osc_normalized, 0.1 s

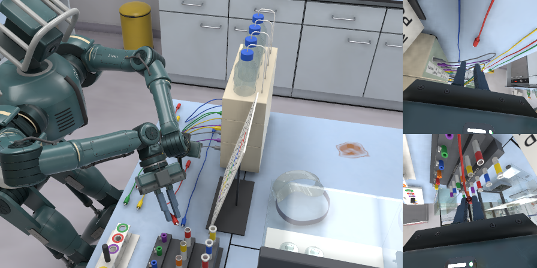R 532 -308 176, 47 -53 -70, 76 65 2, 12. L 483 37 86, 0 71 -70, -100 2 1, 19. Base. Camera 770 -1015 1048, -17 75 -64, 97 23 0

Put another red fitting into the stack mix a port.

[0.000, 0.000, 0.000, 0.000, 0.000, 0.000, 0.99, 0.002, 0.017, -0.064, 0.000, 0.000, 0.000, 0.65, 0.000, 0.000, 0.000]
